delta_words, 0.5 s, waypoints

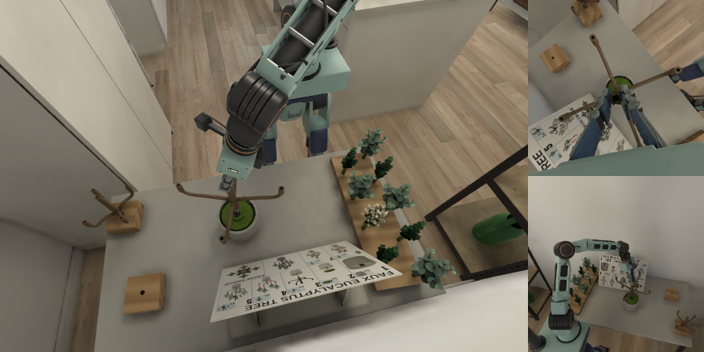R -105 515 295, -32 94 9, 20 -3 98, 20. Base. Camera 843, -3 86 51, 100 3 0

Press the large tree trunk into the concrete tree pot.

R left 3 down 14 away 2 close 20 B500500500
